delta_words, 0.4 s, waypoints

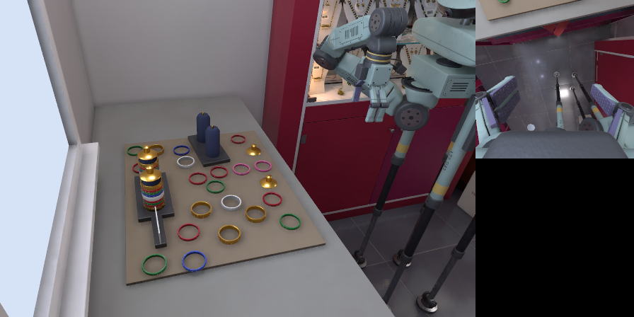R 385 424 888, 1 100 0, -10 0 100, 120. Base. Camera 691, 2 56 83, 100 -4 0

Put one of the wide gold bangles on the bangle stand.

R left 126 down 57 away 44 tipaway 0 B500500500
